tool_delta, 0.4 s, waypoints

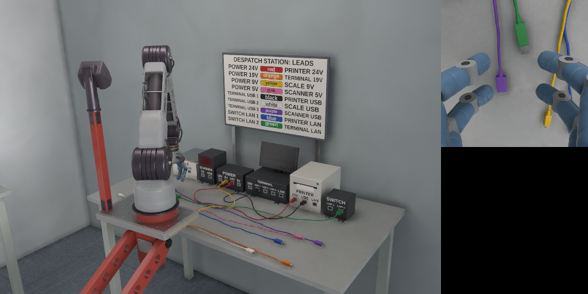R -249 781 1907, 0 100 0, -76 -1 -65, 44, tips 18 -30 147, 18 30 147, -18 30 147, -18 -30 147. Base. Camera 1661, -1 31 95, 100 4 0

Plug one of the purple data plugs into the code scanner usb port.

R544477515501500499501t500500500i500500500m500500500r500500500 B500500500
